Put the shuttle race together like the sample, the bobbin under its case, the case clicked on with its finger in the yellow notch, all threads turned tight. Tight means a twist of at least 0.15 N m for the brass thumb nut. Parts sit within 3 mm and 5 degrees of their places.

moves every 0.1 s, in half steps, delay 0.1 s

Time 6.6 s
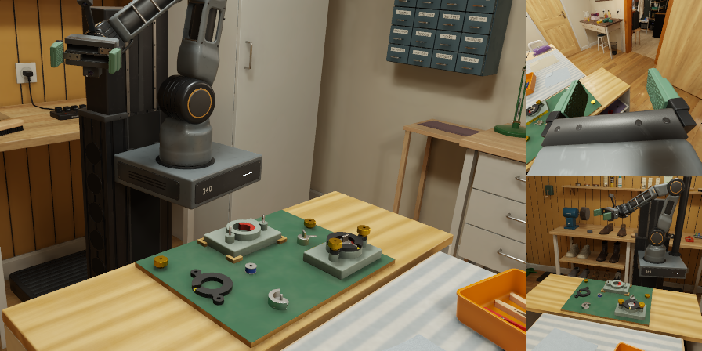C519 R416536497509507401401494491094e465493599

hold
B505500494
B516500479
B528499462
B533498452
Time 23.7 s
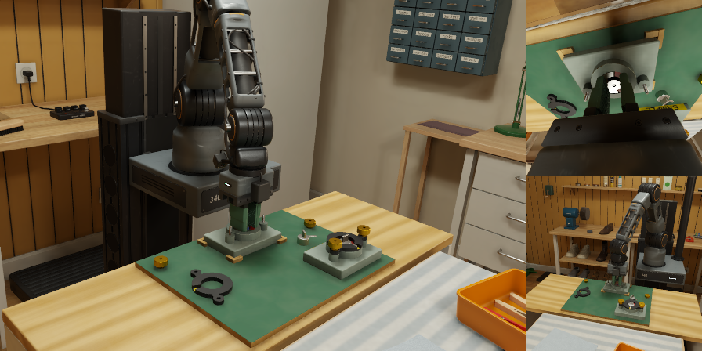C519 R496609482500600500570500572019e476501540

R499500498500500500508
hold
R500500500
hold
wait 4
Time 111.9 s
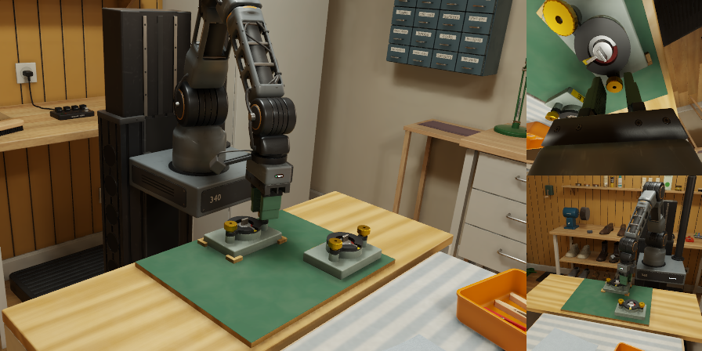C519 R506605489500600499449501586031e478498545

R500498500501384502500
R500500500500384500500
R500500500502392499482
R500500500500432500500
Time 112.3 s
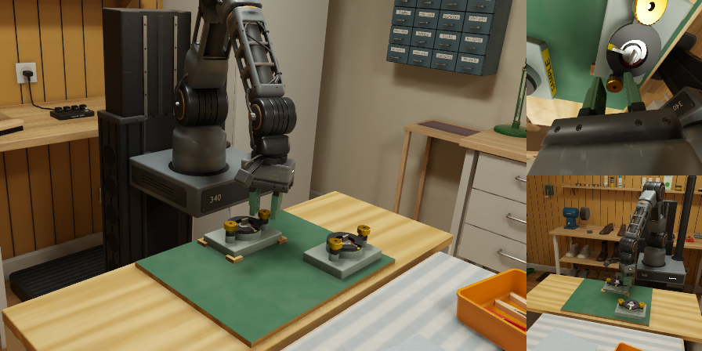C519 R506605489500600499402500518031e478498545

R500500500500476500500
R500500500
hold
hold
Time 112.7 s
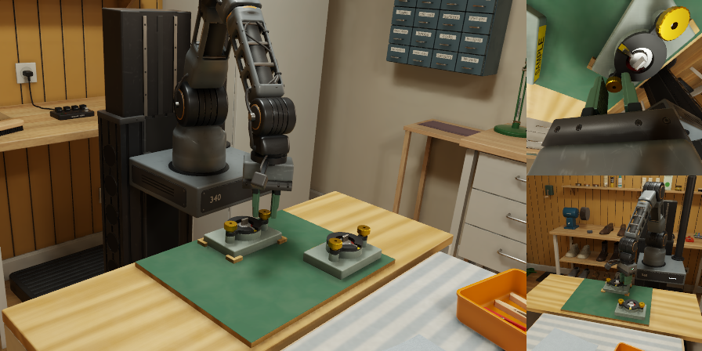C519 R506605489500600500400500498024e478498545

hold
hold
R502500499500550500500
R502500499500598500500
R502500499498618501500
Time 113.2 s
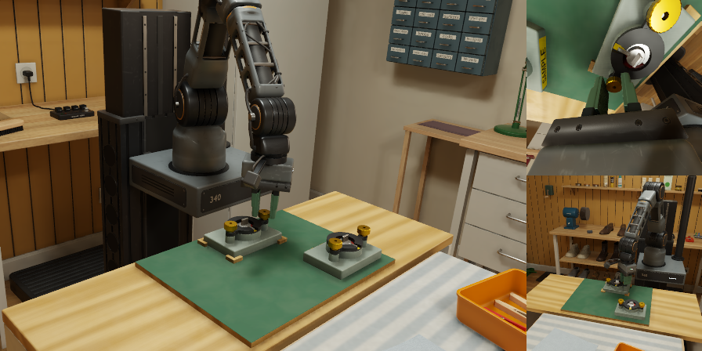C519 R506605489500600500403500522024e478499545

R502500499497620500500
R502500499499620498500
R502500499499620498500
R500500500499622498500
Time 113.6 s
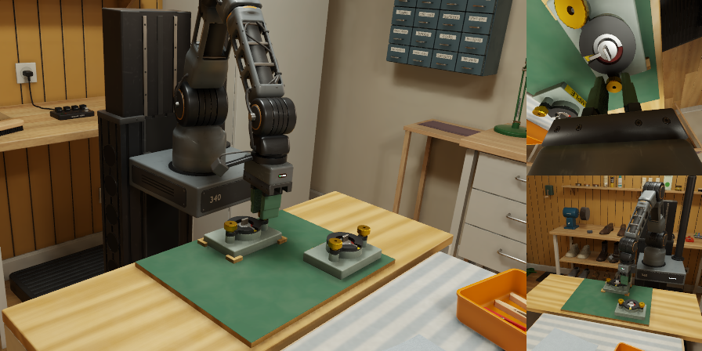C519 R506605489500600500456500590024e478499545

R500500500497618500500
R500500500498618501500
R500500500500618500500
R500500500499620498500
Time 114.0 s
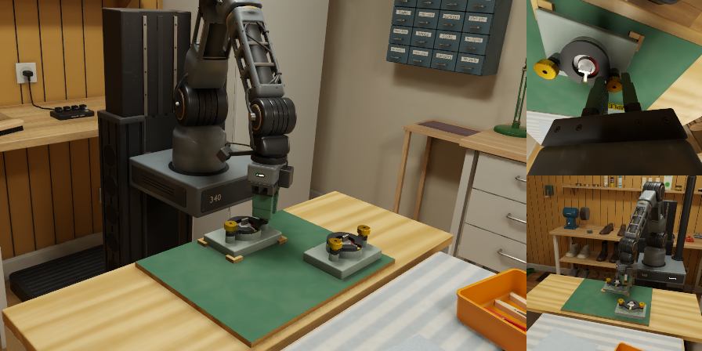C519 R506605489499600500541501591024e478499545

R500500500499620498500
R500498500500620500500
R500498500500620500500
R500498500500618500500
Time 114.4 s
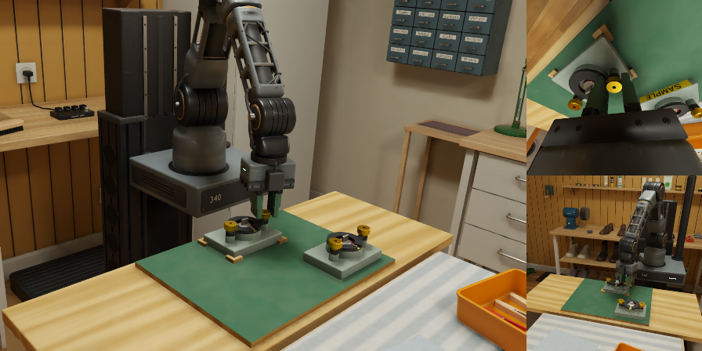C519 R506605489500600500597500525024e478499545

R500498500498620501500
R502498499498622501500
R502498499500620500500
R502498499499618498500
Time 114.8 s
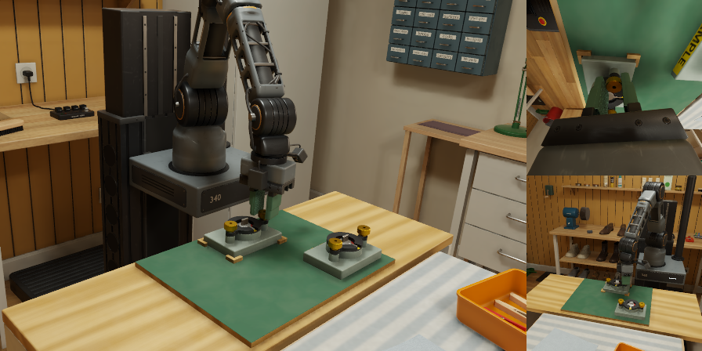C519 R506605489499600500581500441024e478499545

R502498499497618500500
R502498499497620500500
R502498499497620500500
R502498499499620498500
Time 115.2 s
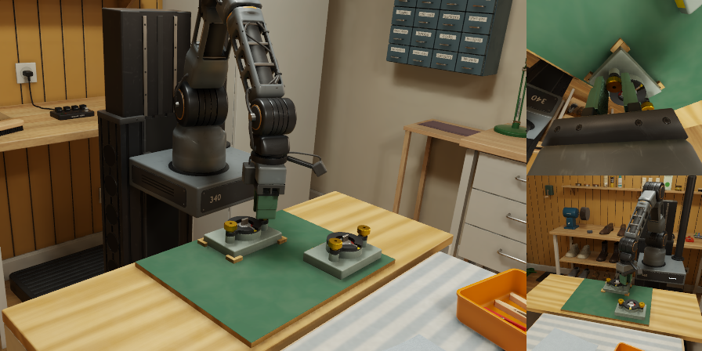C519 R506605489499600500506500400024e478499545

R500498500499616498500
R500500500500586500500
R500500500500556500500
R500500500500528500500
